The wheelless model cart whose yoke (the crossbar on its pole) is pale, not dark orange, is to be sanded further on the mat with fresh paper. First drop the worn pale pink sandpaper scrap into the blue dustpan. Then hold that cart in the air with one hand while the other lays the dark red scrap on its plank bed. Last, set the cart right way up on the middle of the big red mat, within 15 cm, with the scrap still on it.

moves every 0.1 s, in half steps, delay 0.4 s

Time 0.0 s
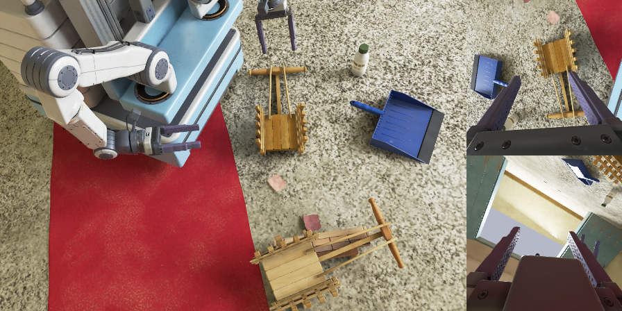C560 R453728399599511512484541590080e390648390 L512731474512592462403519514080e460621527

hold
L501506494500502503500
L500516484501504507500
L504538463501508514500
L505566437502514522500
L509586413500520526500
L512598397499522527500
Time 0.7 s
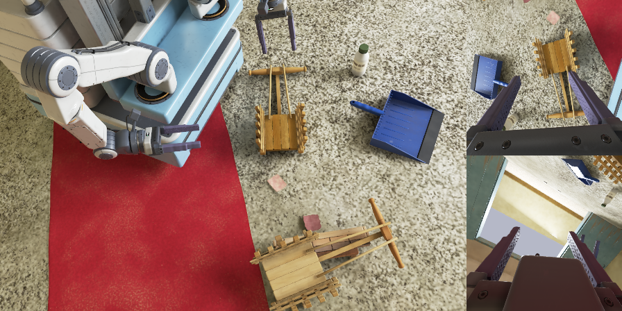C560 R453728399599511512484541590080e390648390 L512731473512592462403519514080e461621526

L514602391493522523500
L515604388491520520500
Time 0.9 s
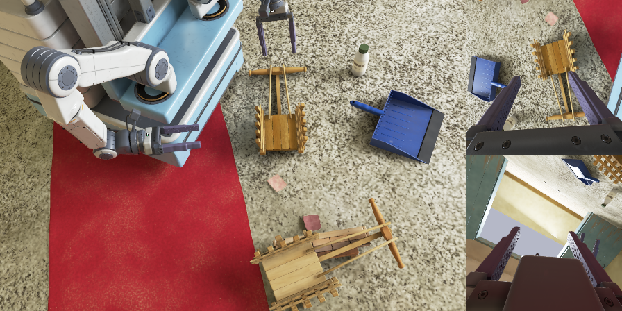C560 R453728399599511512484541590080e390648390 L512734470508592462402515516080e468622521

L515604388488518517500
L515604388486518514497
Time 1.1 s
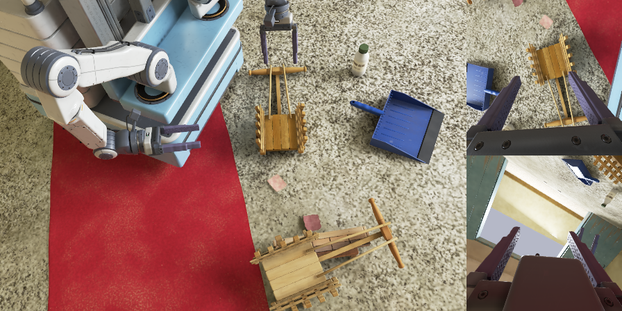C560 R453728399599511512484541590080e390648390 L513741464499593463403507522080e479626512

L510606389486516511500
L506608390483516508500
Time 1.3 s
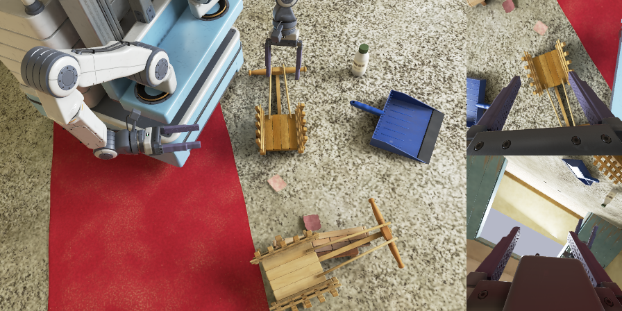C560 R453728399599511512484541590080e390648390 L514749455490592462404501528080e489632503

L498612393482514507500
L494614397481514505500
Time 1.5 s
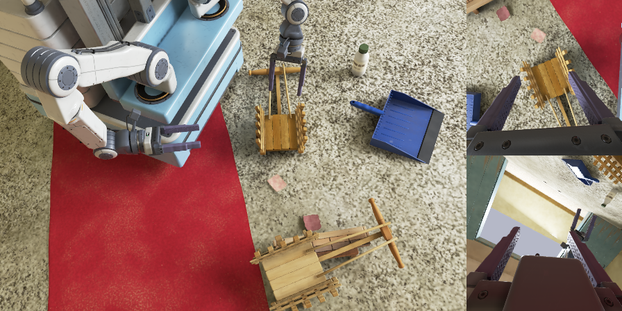C560 R453728399599511512484541590080e390648390 L515757446484590460405497532079e496640495

L486618403481514505500
L481622410480514504500
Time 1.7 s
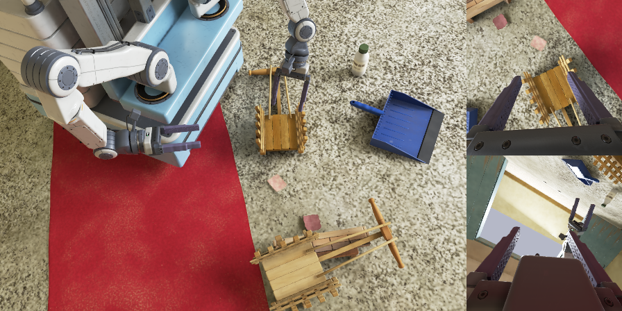C560 R453728399599511512484541590080e390648390 L516765438479588458407495537077e502648488

L472624417480512504500
L464626426480512504500
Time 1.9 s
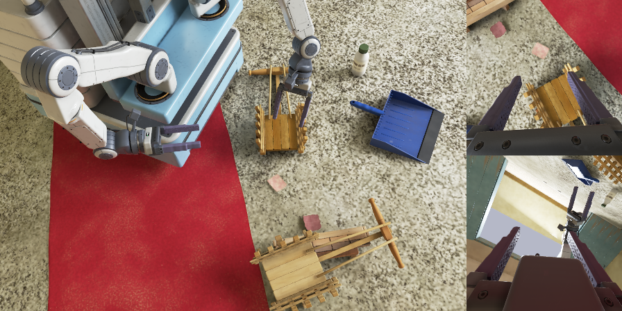C560 R453728399599511512484541590080e390648390 L516774429475586455409495541077e506658481

L463610442483508501500
L470584460487506500500
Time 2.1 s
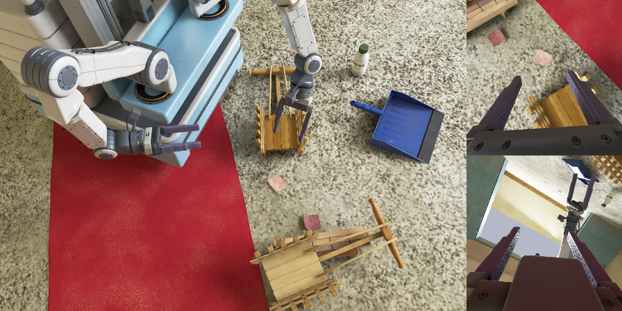C560 R453728399599511512484541590080e390648390 L515783422472583452411496545077e509668476

L481550477
L491524489496502501500
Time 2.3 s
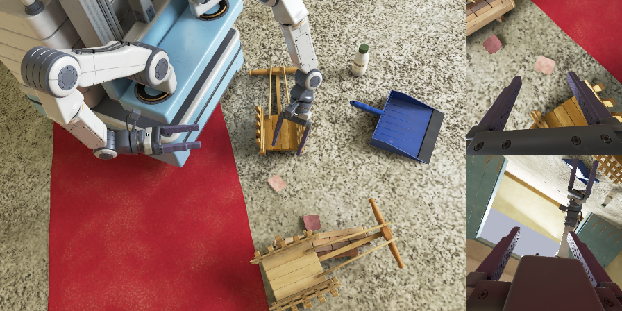C560 R453728399599511512484541590080e390648390 L513793416469580449412497548077e510679471

hold
hold
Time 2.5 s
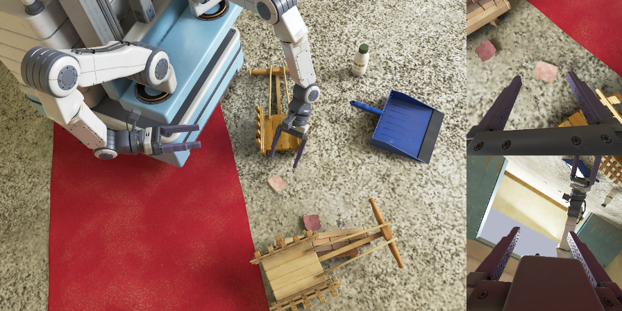C560 R453728399599511512484541590080e390648390 L510802411467577446414499550077e510688468

hold
L500502500
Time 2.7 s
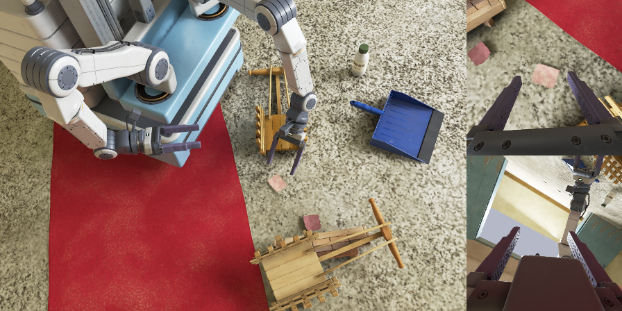C560 R453728399599511512484541590080e390648390 L508806409467576445414500551077e509691467

L500506497
L497514493
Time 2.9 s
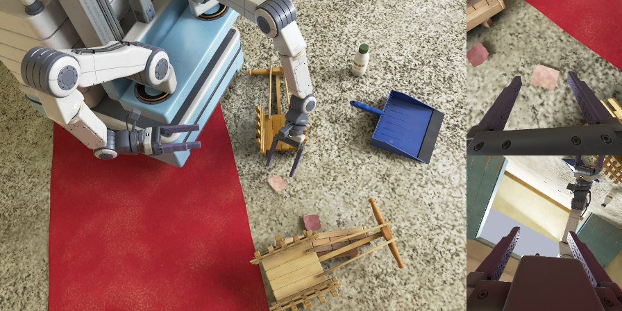C560 R453728399599511512484541590080e390648390 L508806409466576444414500551077e510691467

L491530486
L485546479
L484558474
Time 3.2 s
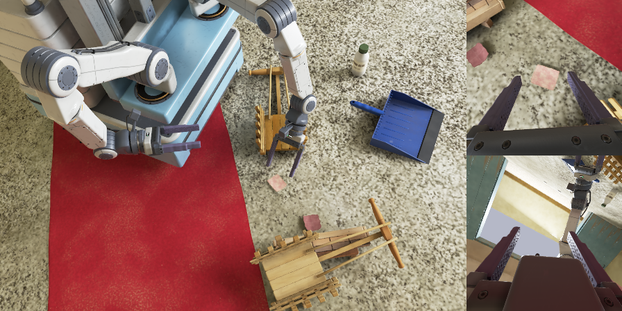C560 R453728399599511512484541590080e390648390 L508807409466576444414500551077e510691467

L484560474
L489554480
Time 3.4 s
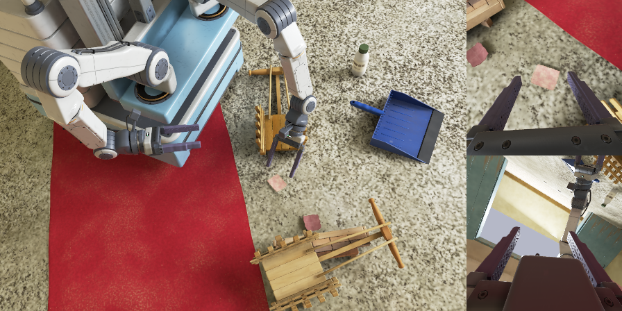C560 R453728399599511512484541590080e390648390 L508808408466576444414500551077e509693466

L491542486
L495530491
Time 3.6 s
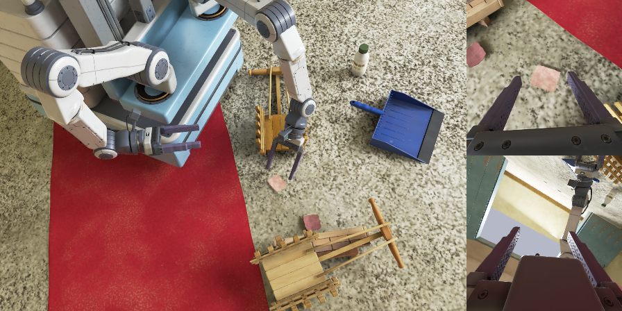C560 R453728399599511512484541590080e390648390 L507811407466576444414500552077e508697465

L499518496
hold
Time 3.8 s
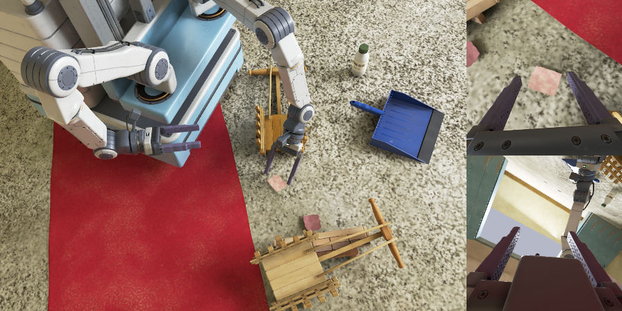C560 R453728399599511512484541590080e390648390 L505816405466576444414500552077e507702464

L499508498500500500460
L499508498500500500460
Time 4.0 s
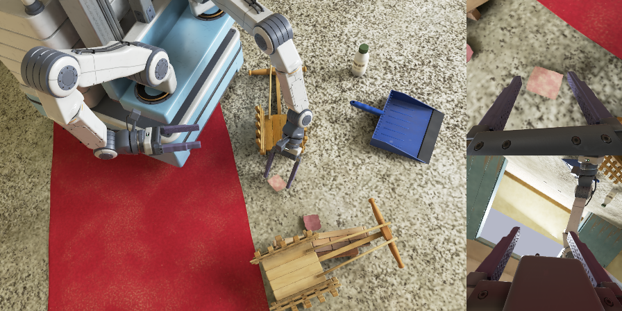C560 R453728399599511512484541590080e390648390 L505819404466576444414500552077e507705463

L497508500500500500466
hold
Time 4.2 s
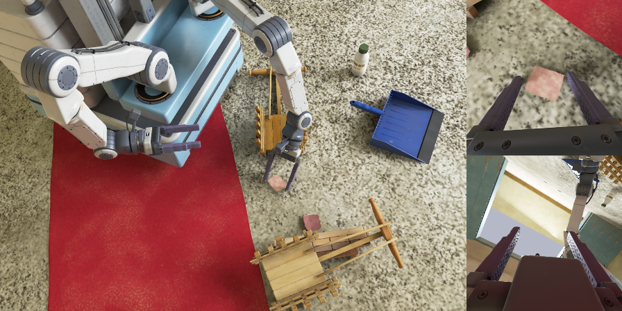C560 R453728399599511512484541590080e390648390 L505820403466576444414500552076e507706463

L497508500502500499497
hold
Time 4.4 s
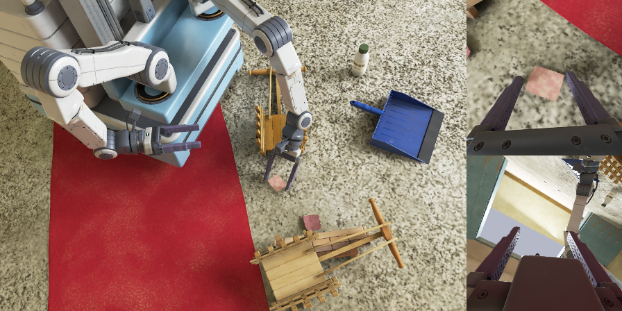C560 R453728399599511512484541590080e390648390 L505820403466575444414500551044e507706464

hold
hold
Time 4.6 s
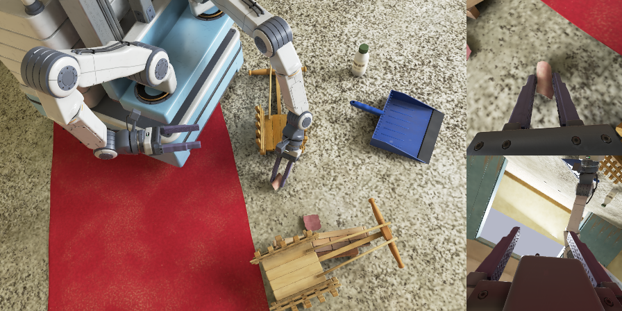C560 R453728399599511512484541590080e390648390 L505820403466575444414500552026e507706464

L498500501500500500505
L500488503
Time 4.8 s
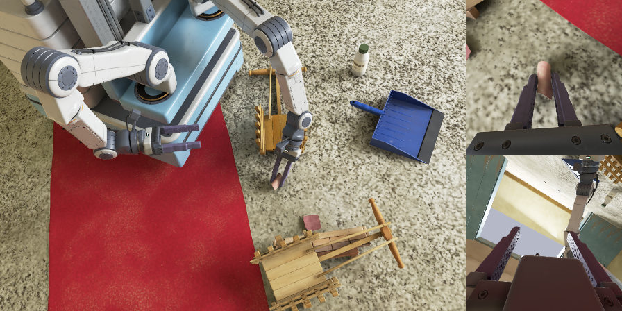C560 R453728399599511512484541590080e390648390 L505820403466575444414500552024e507706464

L506462508500498500500
L522434511500494500500
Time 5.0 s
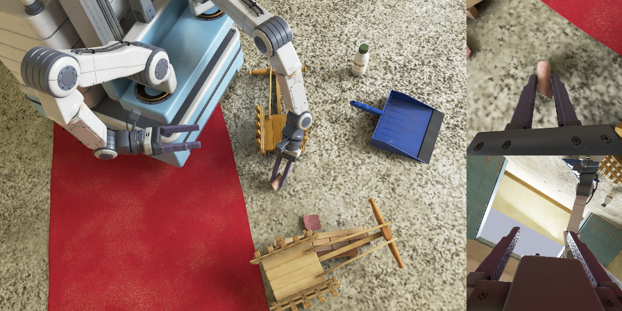C560 R453728399599511512484541590080e390648390 L505820403466576444414500552024e507706463

L554422510499484498500
L586424508499474496500
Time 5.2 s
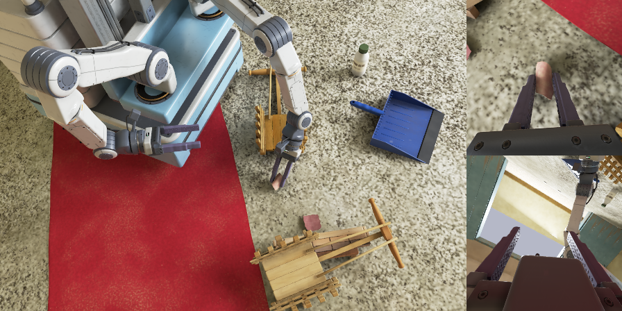C560 R453728399599511512484541590080e390648390 L505820403467576444414500551029e507705463

L615434505498464494500
L633440506498458494500
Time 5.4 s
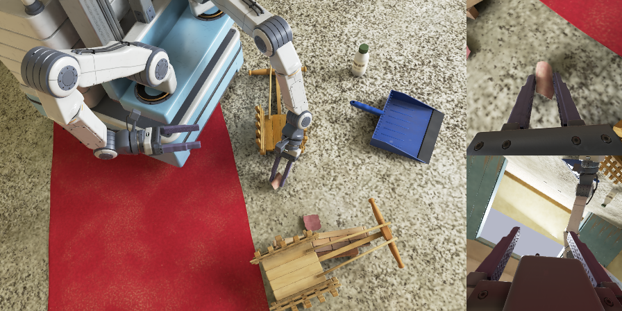C560 R453728399599511512484541590080e390648390 L505818404467576444414500551029e508701464

L642446511495456494500
L646450515495454494500
